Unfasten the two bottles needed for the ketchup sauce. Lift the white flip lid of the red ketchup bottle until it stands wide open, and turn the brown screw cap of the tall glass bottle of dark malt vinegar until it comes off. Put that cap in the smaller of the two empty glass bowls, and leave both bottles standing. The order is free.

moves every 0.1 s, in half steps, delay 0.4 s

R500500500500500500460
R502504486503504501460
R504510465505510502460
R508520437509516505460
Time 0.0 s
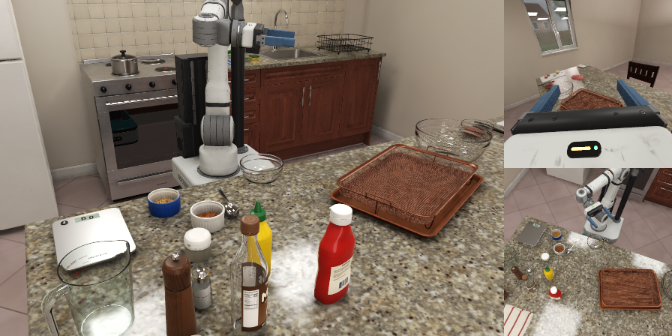C525 R531534520599507491491502400110e474527620

R512530413512524507460
R511536397513528509460
R509542392513530509460
R509546392513532509460
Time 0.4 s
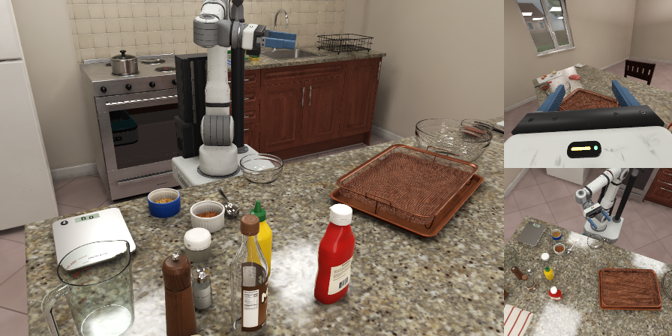C525 R531535515599509487486505401086e473526618

R507550393513534509460
R506552395511534510460
R504554396511534510464
R502556397510536511500
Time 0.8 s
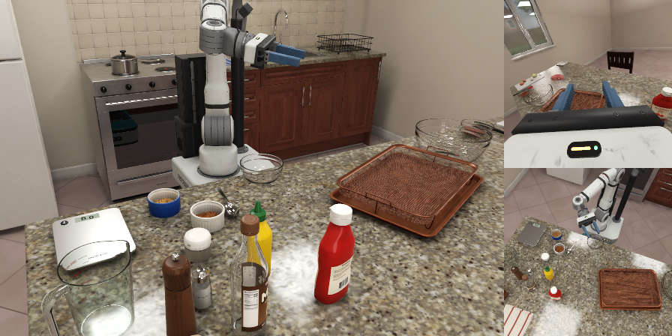C525 R534543494593517469466513407050e472524607

R500560401510536511500
R499562403508536512500
R498564406508536512500
R498564410506538513500
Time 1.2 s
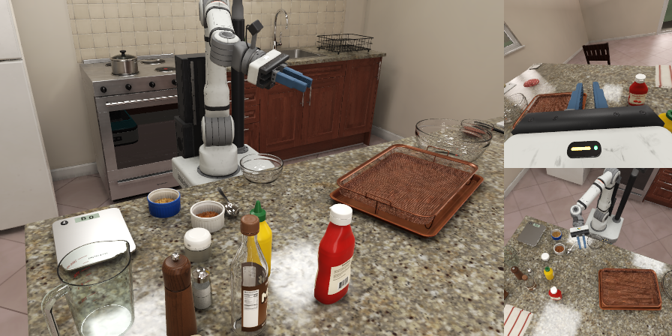C525 R536555471582527449444517419014e473523594

R496566416504538514500
R496564420501538513500
R496562425500538513500
R495558434498536514500
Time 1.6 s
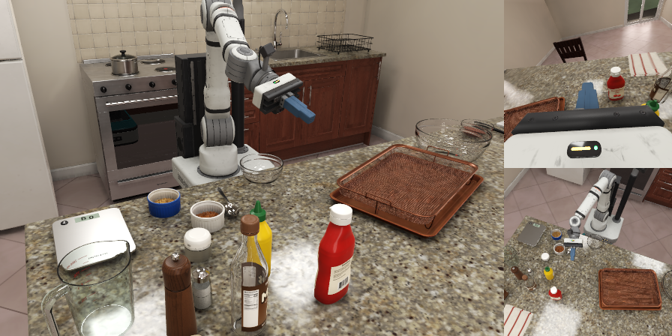C525 R536568451564537432424516437000e476524581

R496554440496536515500
R496544453494530511500
R499530470495522509500
R499514483498512505500
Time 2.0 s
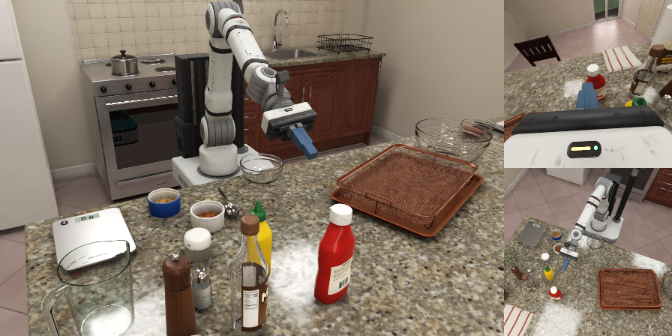C525 R535582434539543419409509460000e482527567

R497504495499506503500
hold
hold
R502502499
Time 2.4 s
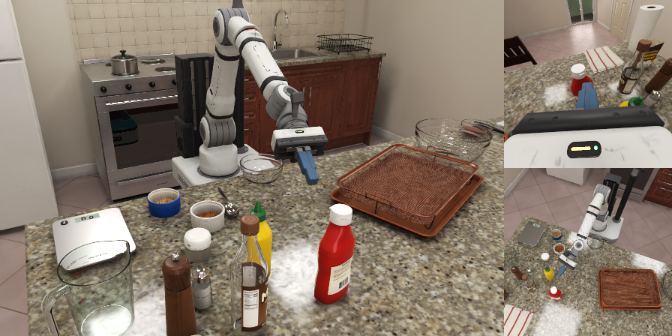C525 R535591425520543412402500478000e488530558

R503510492495500498500
R505518482489500496500
R508528474485498496500
R510536469480498496500
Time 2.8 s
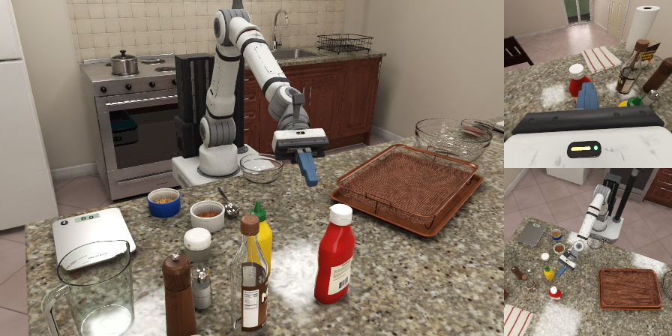C525 R534591425518542411402500480000e489531557

R512532470480498496500
R511526473485498496500
R508518474488500497500
R506512475490500498500
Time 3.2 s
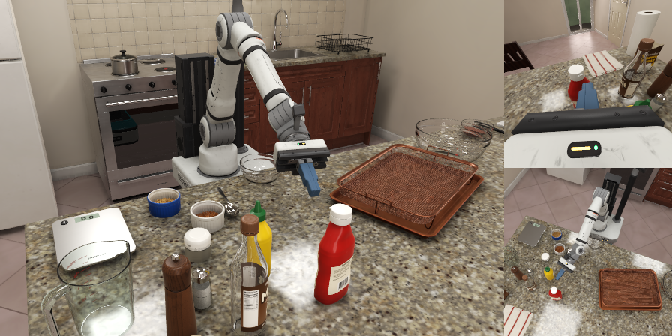C525 R536596420519535408402500479000e490533553

R505506482
R501502493497500499500
hold
hold
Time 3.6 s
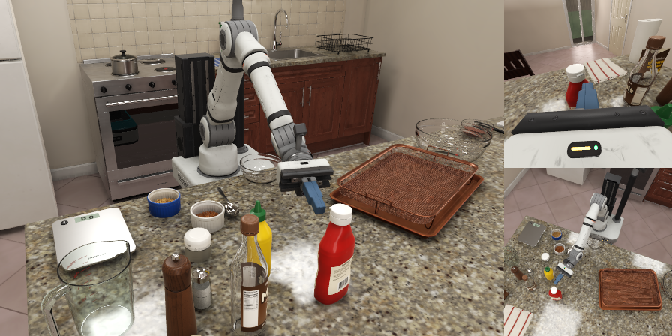C525 R538601414520524405402500479000e494538545

hold
R506500493
R512500488
R514500487
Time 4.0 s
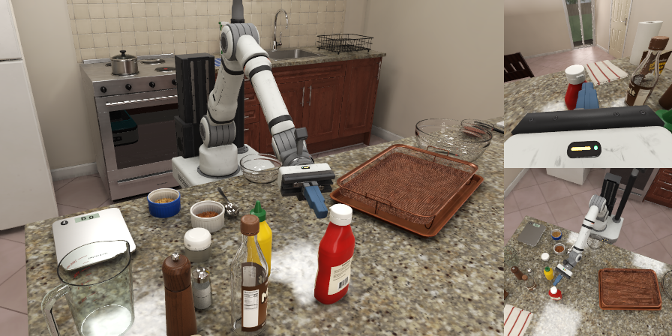C525 R538602413521522405402500479000e495539542

R510494489502500499500
R507470492505500502500
R505450496511500504500
R504458498
hold
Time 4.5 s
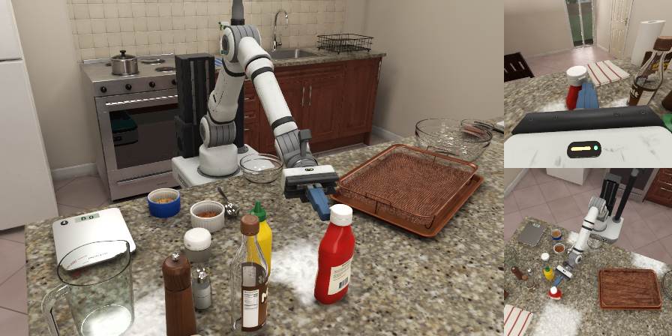C525 R540602411521522405402500479000e496540541

R500500500
R503506501502498499500
hold
hold
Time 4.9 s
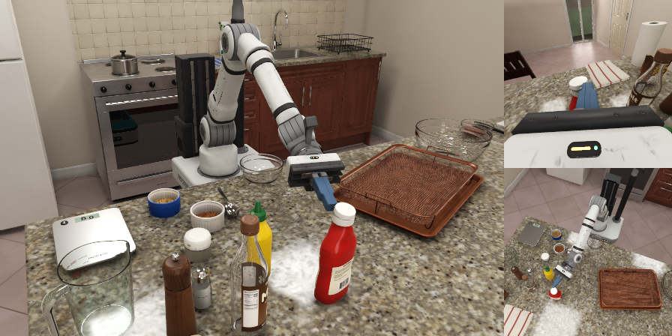C525 R541595409520527406402500479000e495539543

hold
hold
hold
hold
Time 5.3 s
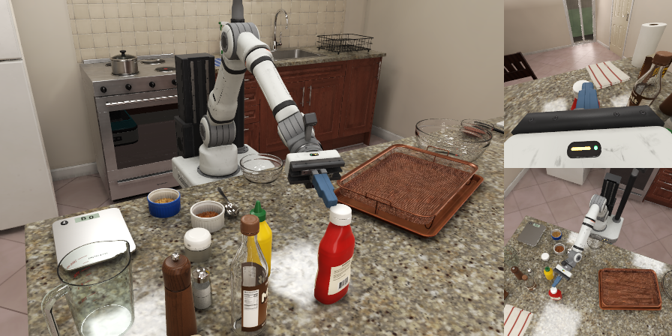C525 R541594409521527406402501478000e495539543

hold
hold
hold
hold
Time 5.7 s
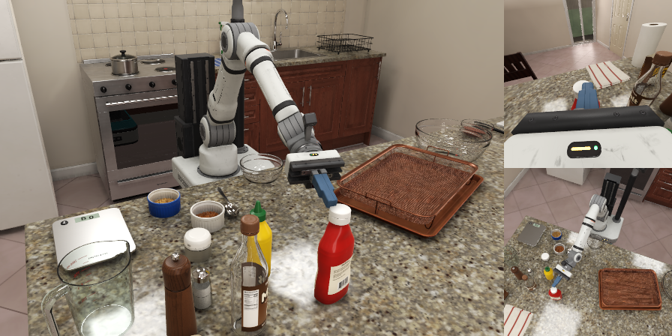C525 R541594409521527406402501478000e495539543

hold
hold
hold
hold
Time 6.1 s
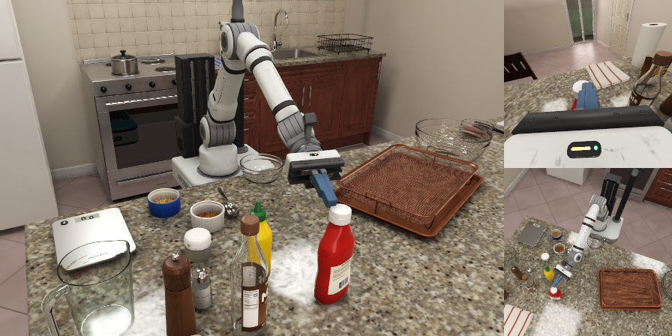C525 R541594409521527406402501478000e495539543

hold
hold
hold
hold
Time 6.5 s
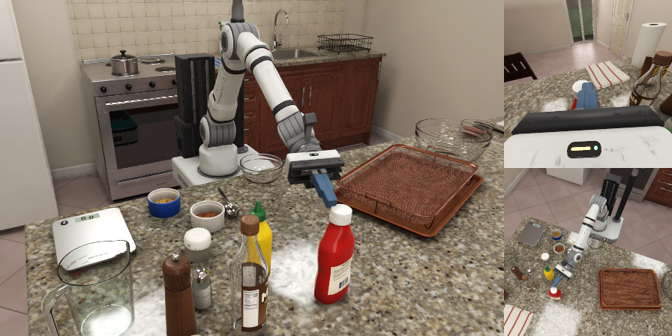C525 R541594409521527406402501478000e495539543

hold
hold
hold
R498498501
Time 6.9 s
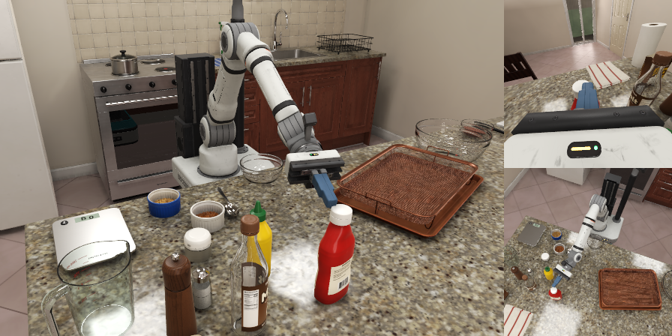C525 R541594409521527406402501478000e495539543

R495492504
R489496514
R481504520
R483518519498500501500
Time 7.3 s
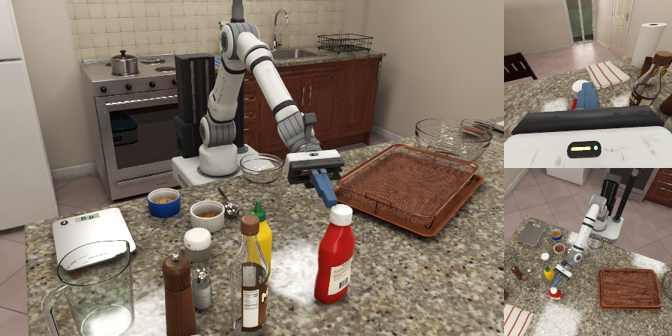C525 R541594409521527406402501478000e495539543

R488530512496500500500
R497534504493500499500
R500532500493500499500
R503524496495500498500
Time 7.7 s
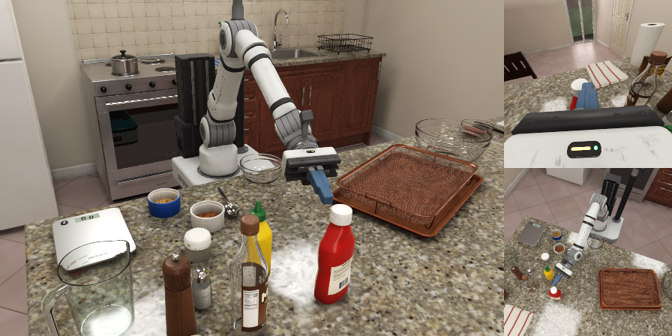C525 R539593412521527406402500478000e493537545

R505514496
R503504496
hold
hold
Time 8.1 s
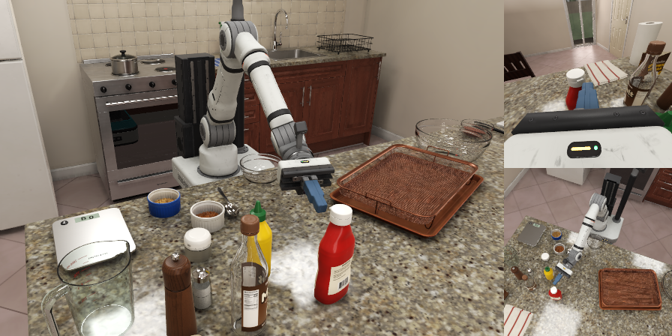C525 R538600413521524405402500478000e494538544

hold
R507502492
R516504486
R517504483
R512496488501500502500
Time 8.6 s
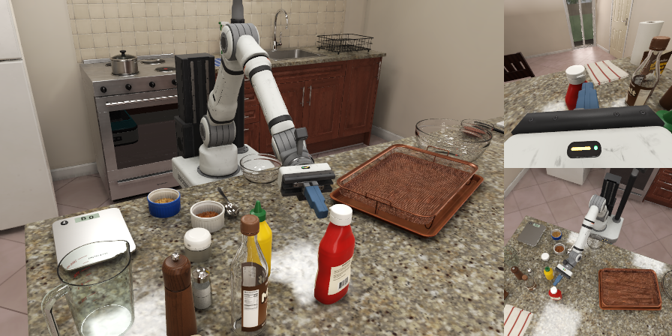C525 R538602413521522405402500478000e494539542

R507468492505500502500
R506444495510500502500
R504454498509500500500
R502476499
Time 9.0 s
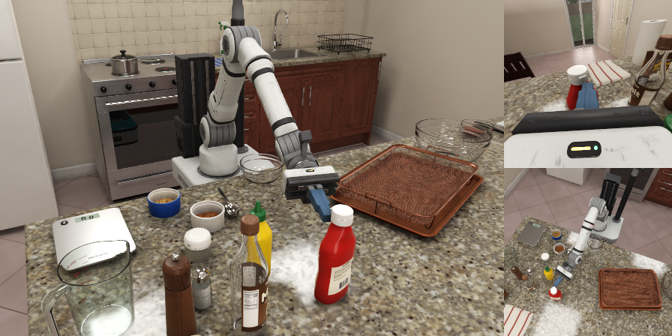C525 R541603410521522405402500478000e496541540

hold
hold
hold
hold
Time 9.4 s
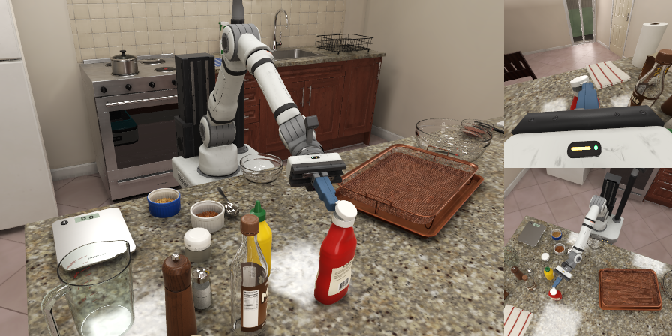C525 R542594409521527406402500478000e495539542

hold
hold
R498498501508500503500
R498498501516500506500
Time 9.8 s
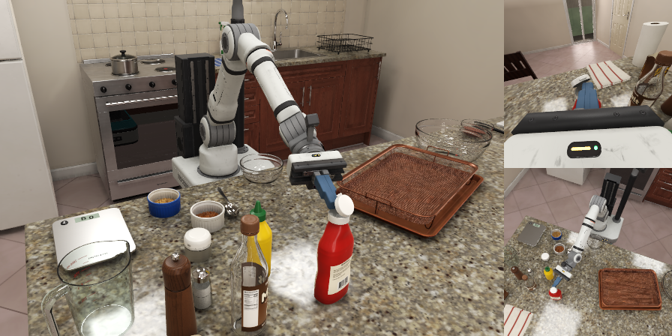C525 R542594409521528406402500478000e495539542

R500494500518500505500
R504494498514500502500
R505496496512500503500
R506498495512500503500
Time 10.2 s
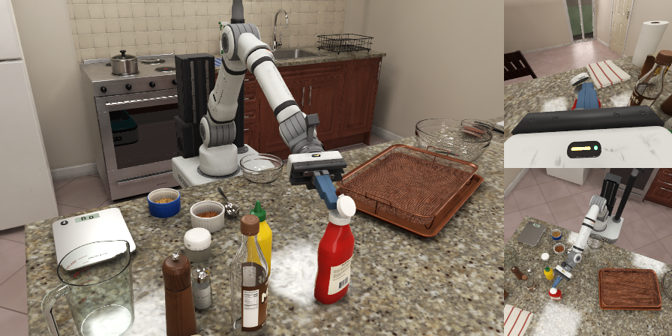C525 R542594409521530407402500478000e495539543

R507496492512500503500
R513494490515500504500
R516494488517500503500
R520496486516498501500
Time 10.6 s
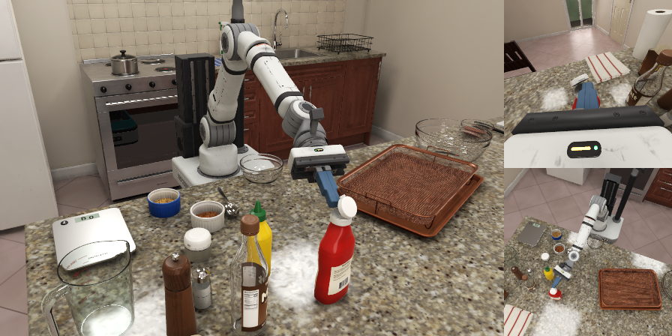C525 R543593408520540411402500478000e495539542

R520500482514498502500
R519498475511500504500
R516496473508500503500
R511498477
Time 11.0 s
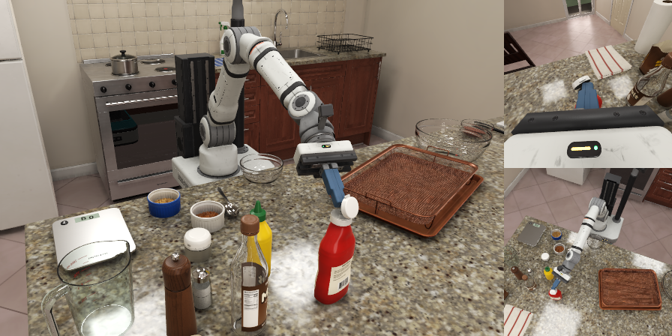C525 R545592406518550415402500479000e497542539

R508502483
R508506489
R509506491
R505496496
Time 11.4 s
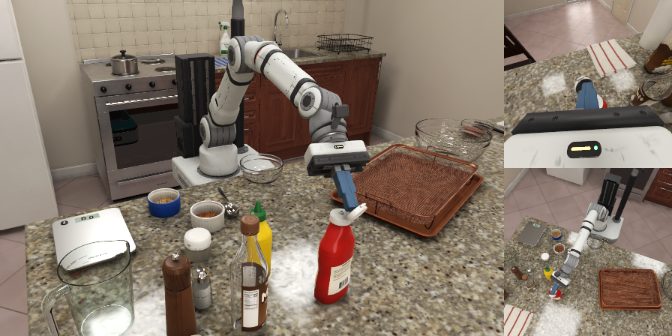C525 R549591401517557420402500478000e500547533

R498482501
R495478504
R495486504
hold
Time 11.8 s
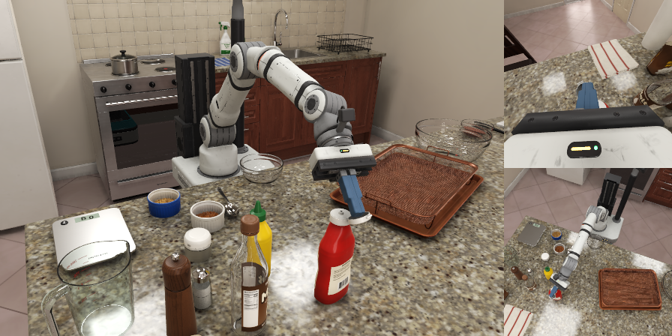C525 R551592398518557420402500478000e502550530

hold
R490482498500506500540
R480466494498514501540
R465456492495524503540
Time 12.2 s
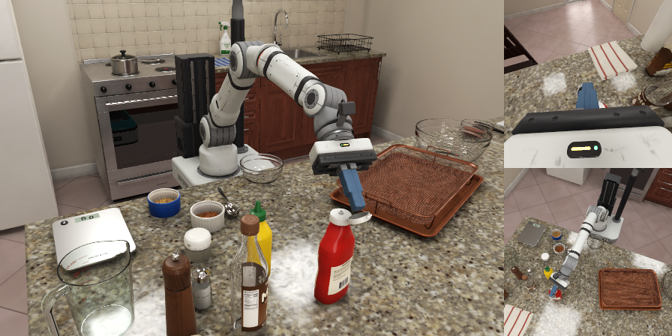C525 R550589398518557420402500478000e501549531

R454460491495530504540
R448486487500534504540
R444514484503536505534
R444524484501536506500
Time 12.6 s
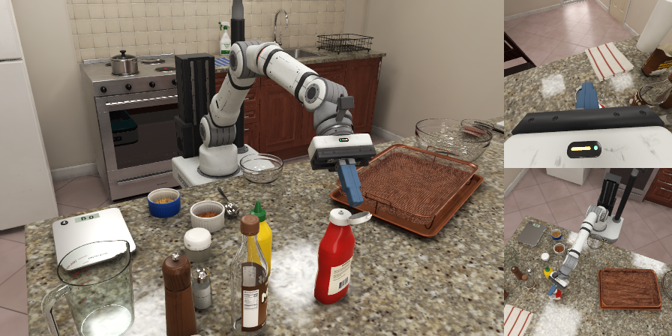C525 R548586398514557419401500483000e501549531

R444520489498538505500
R446512492494538507500
R448510493493536508500
R449504495490534507500
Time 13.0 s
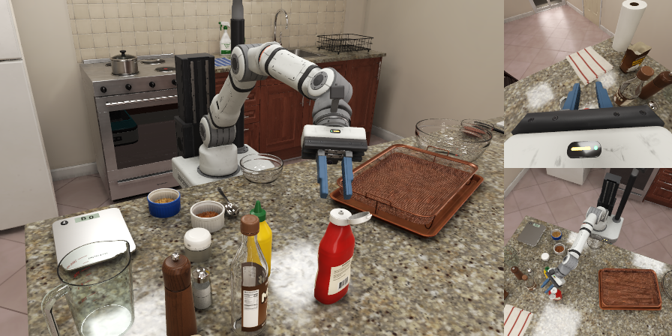C525 R537583395492557418400496507034e503552529

R450498497486534504500
R453494498485534505500
R455492499483532506500
R459490502483530506500
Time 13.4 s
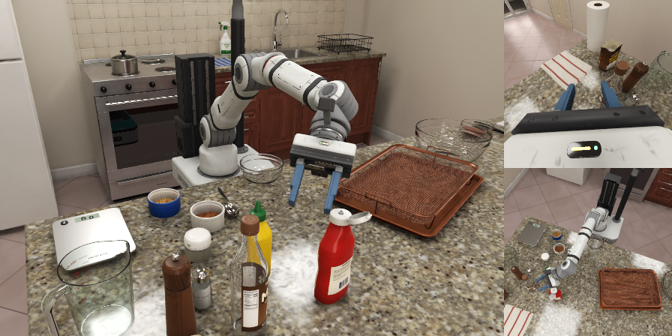C525 R526586393468553422406493533050e505557524

R462488504483528506500
R473490504485522505500
R484494503488514503500
R490496502
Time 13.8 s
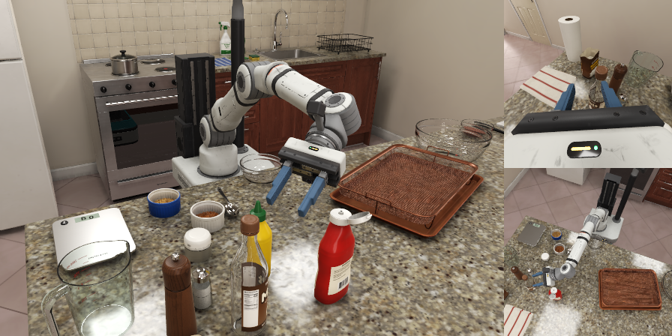C525 R516586393448544427417495556050e507562521

R496498502
hold
hold
R492506493
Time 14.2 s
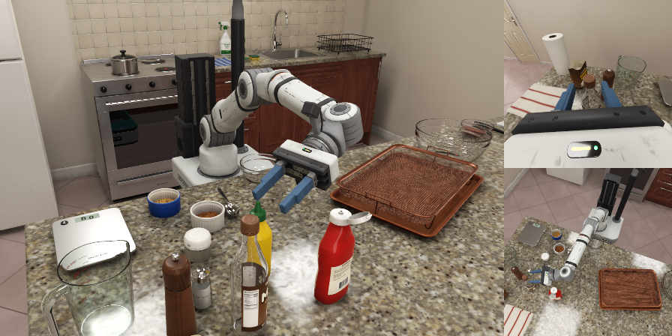C525 R510584393435534432427500569050e508566518

R482514484
R473520475
R472522473
R474518477
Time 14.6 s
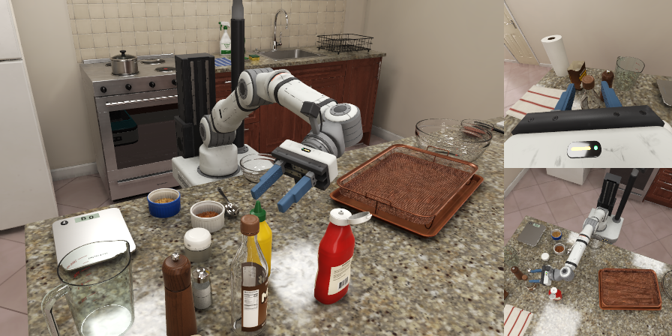C525 R509583393435534432428500569050e508565518

R480512481
R484506485
R488506488
R492504493
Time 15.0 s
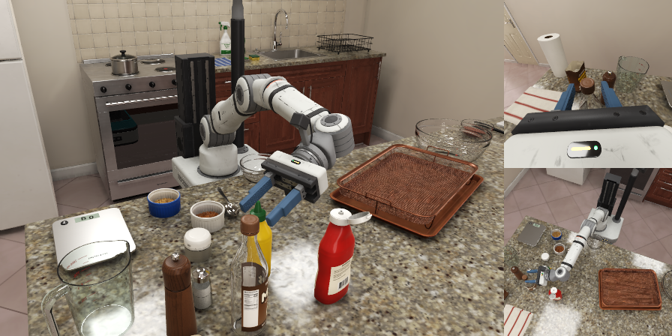C525 R504588388435534432428500569050e506569515

hold
hold
hold
hold
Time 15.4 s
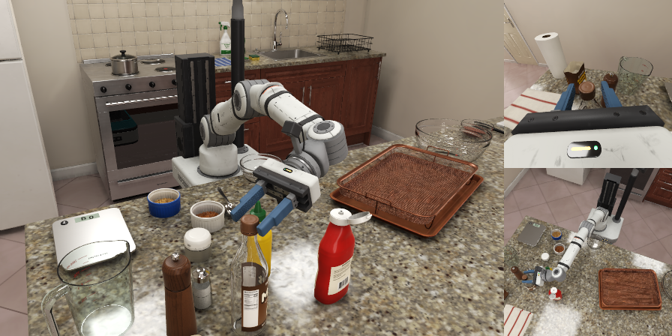C525 R500590385435534432428500569050e505572512

R500498500500502500460
R500498500500502500460
R500500500500500500460
R498500501500500500460
R498498501499500498465
R500500500
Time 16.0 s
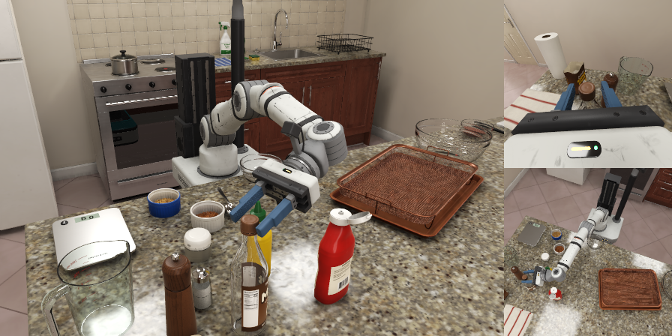C525 R500589385435534432428500569050e505573512

R500508500502500499500
R501524497504500498500
R500538496505500497500
R499550494507500497500
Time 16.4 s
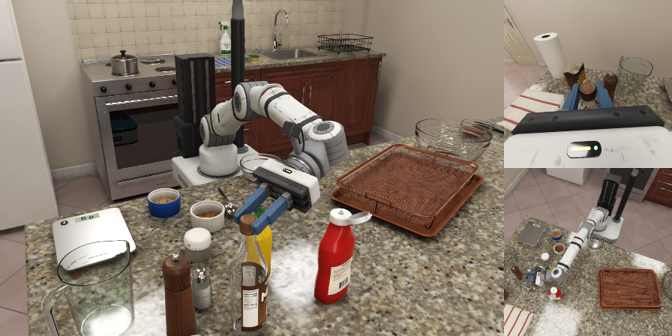C525 R500590385435534432428500569031e505573512

R498558492509500496500
R499562489
R499564489
hold
